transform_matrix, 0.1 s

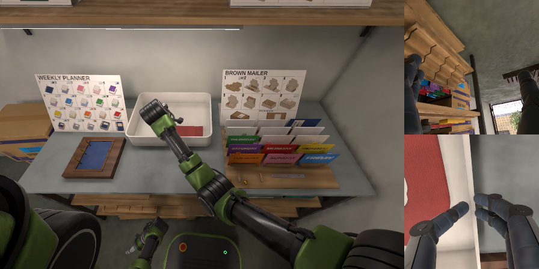R 557 217 897, 0 0 -100, -100 -9 0, 6, tips 0 -12 145, 12 11 146, -12 11 146. L 159 366 460, 9 49 -87, -89 44 16, 126, tips 0 75 145, 12 -74 147, -12 -74 147. Base. Head 6 53. Camera 106 9 1522, 60 6 -80, 10 -100 0
right matrix: 0.089 -0.996 0.000 0.557 -0.996 -0.089 -0.001 0.217 0.001 0.001 -1.000 0.897; gripper: 0.006; thumb: 0.000 -0.012 0.145; index: 0.012 0.011 0.146; middle: -0.012 0.011 0.146
left matrix: -0.454 -0.887 0.089 0.159 -0.754 0.435 0.492 0.366 -0.475 0.156 -0.866 0.460; gripper: 0.126; thumb: 0.000 0.075 0.145; index: 0.012 -0.074 0.147; middle: -0.012 -0.074 0.147
base: 0.000 0.000 0.000
head: 0.099 0.919

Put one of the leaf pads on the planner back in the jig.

right matrix: 0.090 -0.996 -0.003 0.558 -0.996 -0.090 0.010 0.211 -0.010 0.002 -1.000 0.934; gripper: 0.020; thumb: 0.000 -0.018 0.145; index: 0.012 0.018 0.146; middle: -0.012 0.018 0.146
head: 0.097 0.919
